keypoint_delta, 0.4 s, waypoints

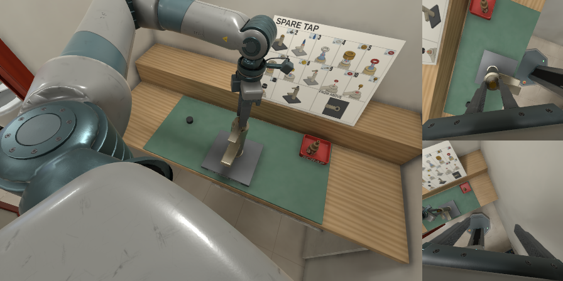R 416 -61 93, 12 99 -7, 54 -12 -83, 128. L 99 480 415, 0 100 0, 4 0 -100, 35. Base. Head 44 56. Camera 715, 0 83 56, 100 0 0

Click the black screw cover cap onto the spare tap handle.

R500500500 L490457509503500500498500500 B500500500 E499500
